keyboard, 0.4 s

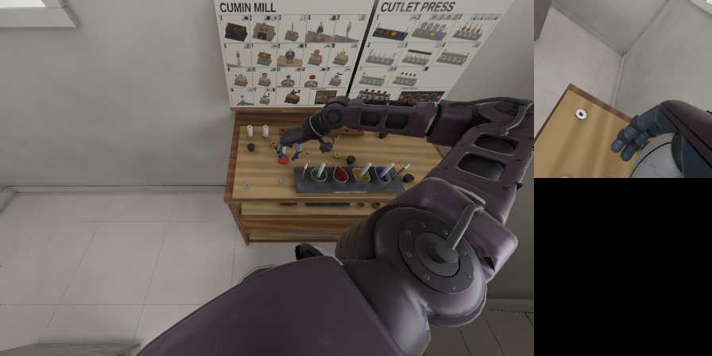R 67 448 369, -3 100 -4, -96 -2 26, 24, tips 13 21 105, 20 58 106, 6 57 105, -9 33 55, -18 33 50. Base. Head -30 57. Camera 609, 0 84 54, 100 0 0

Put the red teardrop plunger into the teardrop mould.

> d1 w57 i1 e8 l1 z16 thumb 0 -8 0 index 0 8 0 middle 0 8 0
